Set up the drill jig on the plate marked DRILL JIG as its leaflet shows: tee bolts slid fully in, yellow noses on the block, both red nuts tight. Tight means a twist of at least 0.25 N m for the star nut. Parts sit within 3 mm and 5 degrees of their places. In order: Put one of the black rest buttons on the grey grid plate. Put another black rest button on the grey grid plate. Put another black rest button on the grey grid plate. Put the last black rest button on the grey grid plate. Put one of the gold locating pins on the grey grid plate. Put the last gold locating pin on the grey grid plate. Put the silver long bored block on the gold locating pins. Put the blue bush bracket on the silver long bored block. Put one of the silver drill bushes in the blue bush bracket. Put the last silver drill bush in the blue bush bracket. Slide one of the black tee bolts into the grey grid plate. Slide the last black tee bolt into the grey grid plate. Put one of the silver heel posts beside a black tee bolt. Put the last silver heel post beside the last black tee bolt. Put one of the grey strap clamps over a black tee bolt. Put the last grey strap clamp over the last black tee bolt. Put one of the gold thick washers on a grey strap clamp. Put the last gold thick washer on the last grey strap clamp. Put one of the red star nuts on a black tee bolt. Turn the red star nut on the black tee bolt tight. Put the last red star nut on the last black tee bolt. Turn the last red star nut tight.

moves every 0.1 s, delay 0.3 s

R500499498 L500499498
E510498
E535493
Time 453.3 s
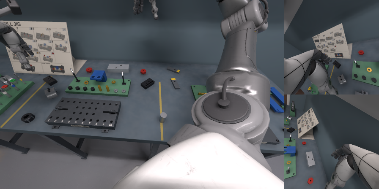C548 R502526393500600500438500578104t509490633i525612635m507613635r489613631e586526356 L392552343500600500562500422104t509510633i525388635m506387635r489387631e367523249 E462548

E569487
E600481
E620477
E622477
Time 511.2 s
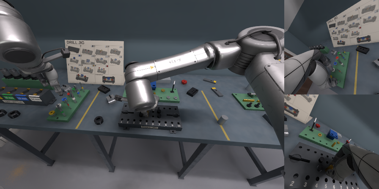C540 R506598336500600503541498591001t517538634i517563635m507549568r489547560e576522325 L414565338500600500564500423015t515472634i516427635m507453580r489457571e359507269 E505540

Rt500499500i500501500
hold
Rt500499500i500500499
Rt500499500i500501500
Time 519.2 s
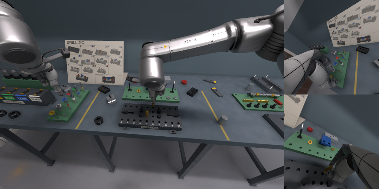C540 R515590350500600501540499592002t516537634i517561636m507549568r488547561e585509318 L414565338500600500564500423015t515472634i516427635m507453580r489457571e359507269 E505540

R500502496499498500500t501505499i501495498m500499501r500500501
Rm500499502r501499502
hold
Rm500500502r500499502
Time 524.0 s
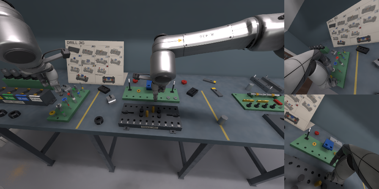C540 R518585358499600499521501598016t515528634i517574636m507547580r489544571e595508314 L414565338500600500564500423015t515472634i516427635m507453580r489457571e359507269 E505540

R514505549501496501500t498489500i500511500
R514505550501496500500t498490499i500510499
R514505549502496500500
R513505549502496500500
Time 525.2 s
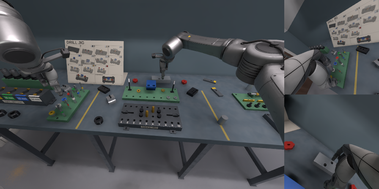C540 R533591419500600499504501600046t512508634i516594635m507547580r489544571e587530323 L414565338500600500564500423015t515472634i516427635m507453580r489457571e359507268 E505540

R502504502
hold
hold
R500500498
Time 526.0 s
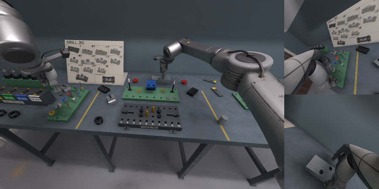C540 R535597427500600500502500600046t512508634i516594635m507547580r489544571e580538326 L414565338500600500564500423015t515472634i516427635m507453580r489457571e359507268 E505540

R500518500
R501516499
R501513499
R501508498
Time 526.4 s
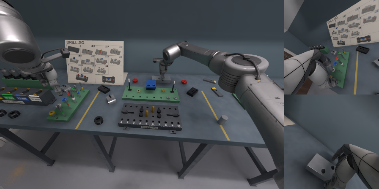C540 R535603428500600500502500600046t512508634i516594635m507547580r489544571e578541327 L414565338500600500564500423015t515472634i516427635m507453580r489457571e359507268 E505540

hold
hold
hold
Rt500503500i500495500
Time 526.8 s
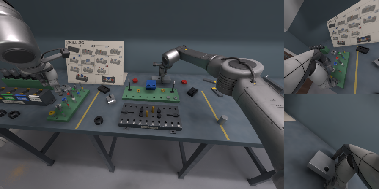C540 R535607428500600500502500600046t512508634i516594635m507547580r489544571e578544327 L414565338500600500564500423015t515472634i516427635m507453580r489457571e359507268 E505540

Rt500504500i500494500
Ri500494500
Rt500504500i500494500
Ri500495500
Rt500503500i500495500
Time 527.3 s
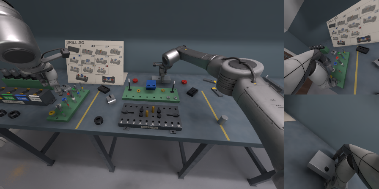C540 R535607428500600500502500600041t512511634i516589635m507547580r489544571e578544327 L414565338500600500564500423015t515472634i516427635m507453580r489457571e359507268 E505540

Rt500502500i500500501
Rt500502500i500501500
Rt500502500
Rt500503500
hold
Rt500499500i501499500
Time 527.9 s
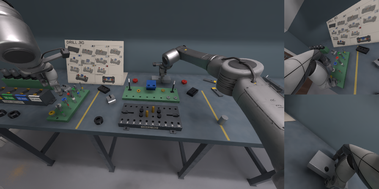C540 R535607428500600500502500600036t513515634i516586635m507547580r489544571e578544327 L414565338500600500564500423015t515472634i516427635m507453580r489457571e359507268 E505540

Rt501512499i502486499m500500499r500500499
Rt502526495i503473495m500500496r500500497
Rt503535491i504465491
Rt503534491m500500497r500500497
Rt503536490i504465490m500500497r500500497
Rt503535491m500500497r500500497
Rt503535490m500500497r500501497
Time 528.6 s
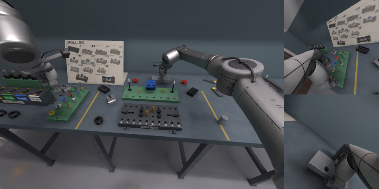C540 R535607428500600500502500600031t513518634i517583635m507547577r489544569e578544327 L414565338500600500564500423015t515472634i516427635m507453580r489457571e359507268 E505540

Rt503535490m500500497r500501497
Rt503535490m500500497r500501497
R500497498t503535490m500500497r500501497
R500493499t503535490m500501497
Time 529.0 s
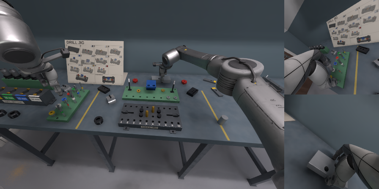C540 R535607428500600500502500600031t513518634i518584635m507547573r489544565e578543327 L414565338500600500564500423015t515472634i516427635m507453580r489457571e359507268 E505540

R500484498500505500500t503535490r500501498
R500472496500514500500t504535490
R499465492500521500500t504535490m500501499r500501499
R498462488500526500500t504535490
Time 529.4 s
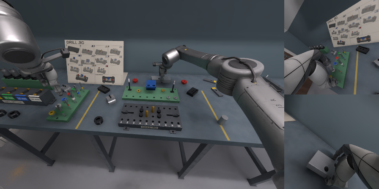C540 R535606428500600500502500600031t513518634i519584635m507547569r489546561e578543327 L414565338500600500564500423015t515472634i516427635m507453580r489457571e359507268 E505540

R496465484500528500500t504535490
R495470480500529500500t505535490
R494476475500529499500t505535490
R493480471500529499500t505535490
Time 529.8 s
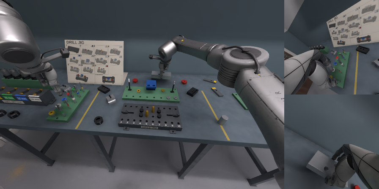C540 R534595425500600500529500596032t513518634i519584635m507549568r489547560e574533327 L414565337500600500564500423015t515472634i516427635m507453580r489457571e359507268 E505540

R492484469499529499500t505535490
R492488468499529500500t505535490
R492491467499529500500t505535490
R492493467499528499500
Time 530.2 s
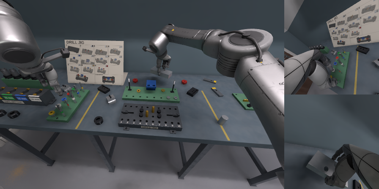C540 R531585414500600501570499572032t513518634i519584635m507549568r489547560e566522326 L414565338500600500564500423015t515472634i516427635m507453580r489457571e359507268 E505540

R491494467499528499500
R491494466499529500500
R491495466499529500500e481501500
R492495467498529500500e480499499
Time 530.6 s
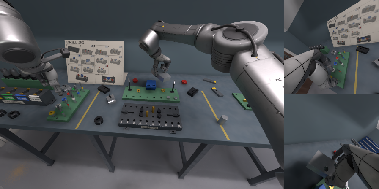C540 R528582401500600501593499538032t513518634i519584635m507549568r489547560e560520325 L414565338500600500564500423015t515472634i516427635m507453580r489457571e359507268 E505540

R492495467498529500500e481497498
R492494467499529500500e485495498
R491494466499529500500e488495498
R492494466499529500500e491495498
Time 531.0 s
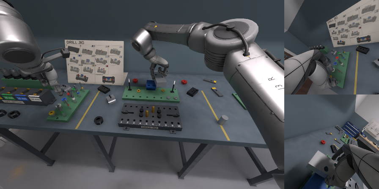C540 R524582390500600501600500502032t513518634i519584635m507549568r489547560e556519325 L414565338500600500564500423015t515472634i516427635m507453580r489457571e359507268 E505540

R492495467499529500500e494494497
R492495467499529501500e498492497
R492494467499529501500e501490497
R493494466499529501500e505490498
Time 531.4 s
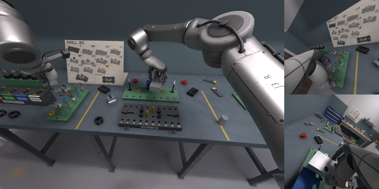C540 R520580376501600501592500461032t513518634i519584635m507549568r489547560e552515324 L414565338500600500564500423015t515472634i516427635m507453580r489457571e359507268 E505540

R492495466499529501500e510492498
R492496467499529501500e515496499
R492497467498529501500e519497499
R492498467498529501500
